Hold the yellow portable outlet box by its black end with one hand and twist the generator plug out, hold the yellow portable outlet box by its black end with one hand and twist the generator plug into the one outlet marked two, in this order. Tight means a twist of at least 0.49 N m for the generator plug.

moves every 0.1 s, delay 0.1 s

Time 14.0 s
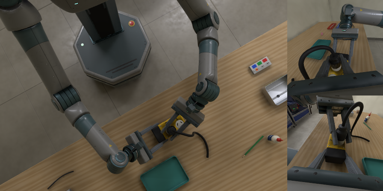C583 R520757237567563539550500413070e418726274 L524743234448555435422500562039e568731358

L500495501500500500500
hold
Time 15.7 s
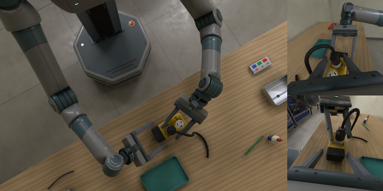C583 R515750234568562539550500414100e413724271 L528738239449556435421500562066e573729364

R466452482e487481483 L524454533
R469451483 L522454530
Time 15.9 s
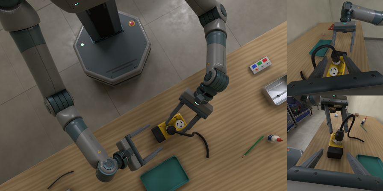C583 R509743231568562539550500414100e410722268 L533731244449556435421500562066e577726367

R476459488 L516461523
R483469491 L511470516
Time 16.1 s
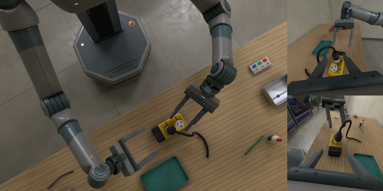C583 R504735228568562539550500414100e408719266 L537724249449556434421500562066e581723369

R490482496 L506482509
hold
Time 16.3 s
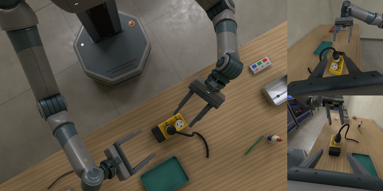C583 R502730227568562539550500414100e407717264 L538719252449556435421500562066e582722370

hold
hold
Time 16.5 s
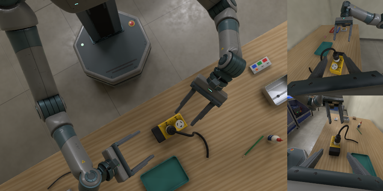C583 R501729226568562540550500414100e407717264 L539718252449556435422500562066e583721370

L499499501
hold
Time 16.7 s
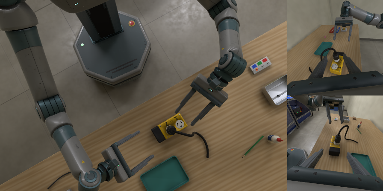C583 R501729226568562540551500414100e407717264 L539718252448556435422500562066e583721370

hold
hold
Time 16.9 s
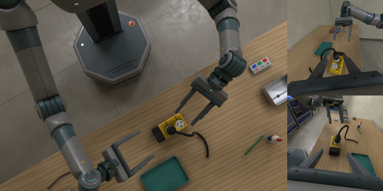C583 R501729226568562540551500414100e407717264 L539718252448556435422500562066e583721370

L498499501
hold
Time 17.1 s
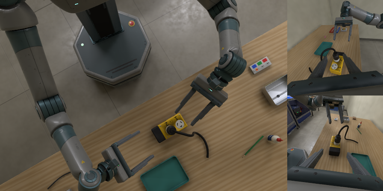C583 R501729226568562540551500414100e407717264 L539718252448556435422500562066e583721370

hold
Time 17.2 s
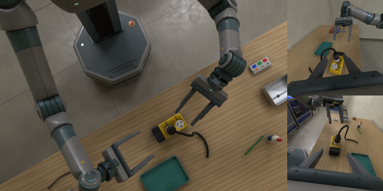C583 R501729226568562540551500414100e407717264 L539718252448556435422500562066e583721370

hold
hold
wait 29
done
